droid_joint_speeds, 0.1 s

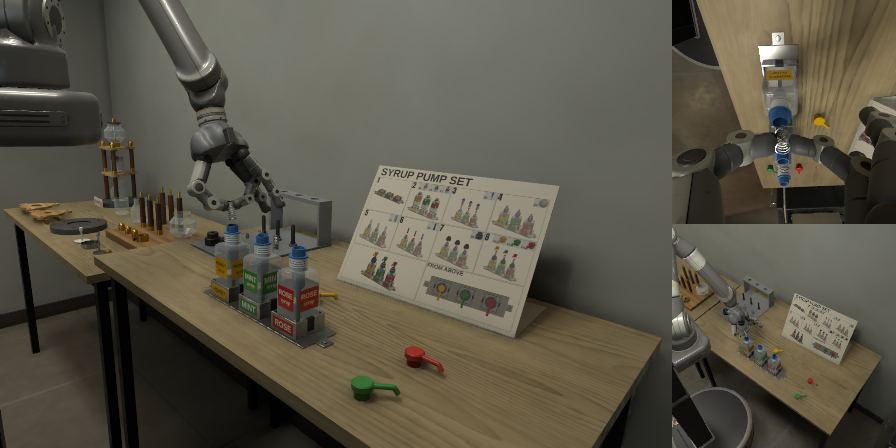R joints -66 44 -53 142 50 20 -46, 396 -4 189, 9 -32 -94, 99 15 4, 10, tips 0 -19 157, 30 94 176, 0 14 160, -30 95 176. Torso joints 923. Base. Camera 88 -882 381, 52 82 -23, 85 -53 3

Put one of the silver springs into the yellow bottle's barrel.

[0.09, 0.01, 0.12, 0.00, 0.09, -0.09, -0.02, 1.00, 0.000, 0.000, 0.000, 0.000, 0.000, 0.000, 0.000, 0.000, 0.000, 0.000, 0.000, 0.000, 0.000, 0.000, 0.000, 0.00]
